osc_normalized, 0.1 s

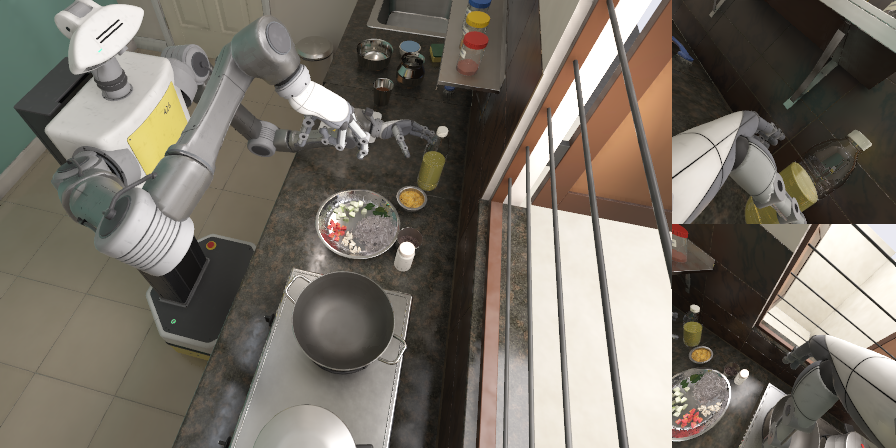R 581 -60 504, 0 0 -100, 100 0 0, 104, tips 9 -10 133, 26 112 135, 7 113 135, -11 43 72. L 773 367 135, 78 -62 -11, -63 -78 0, 104, tips 9 10 133, 25 -112 135, 6 -113 135, -11 -113 131. Camera 731 -633 1094, -13 54 -83, 97 24 1

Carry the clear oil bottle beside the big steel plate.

[0.000, 0.000, 0.000, 0.000, 0.000, 0.000, -1.00, 0.000, 0.000, 0.000, 0.000, 0.000, 0.000, 0.000, 0.000, 0.000, 0.000, 0.000, 0.000, 0.059, -0.057, -0.012, -0.002, 0.008, -0.007, -0.83, 0.003, -0.011, -0.003, 0.000, 0.007, -0.003, 0.000, 0.010, 0.000, 0.000, 0.011, 0.000]
